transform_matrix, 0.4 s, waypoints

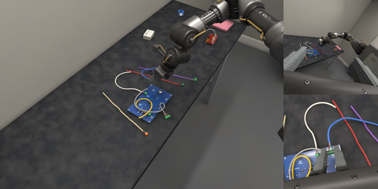R 387 -633 81, 34 -35 -87, -71 -70 0, 17. L 478 116 467, -17 -98 -7, -94 14 31, 110. Camera 617 120 832, -16 -65 -74, -98 19 4
right matrix: 0.616 -0.712 0.337 0.387 -0.621 -0.702 -0.348 -0.633 0.485 0.005 -0.875 0.081; gripper: 0.017
left matrix: 0.297 -0.940 -0.167 0.478 -0.118 0.137 -0.983 0.116 0.947 0.312 -0.070 0.467; gripper: 0.110

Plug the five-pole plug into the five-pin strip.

right matrix: 0.619 -0.708 0.341 0.387 -0.620 -0.706 -0.342 -0.633 0.483 0.000 -0.876 0.043; gripper: 0.000
left matrix: 0.296 -0.940 -0.167 0.478 -0.118 0.137 -0.983 0.116 0.948 0.311 -0.070 0.467
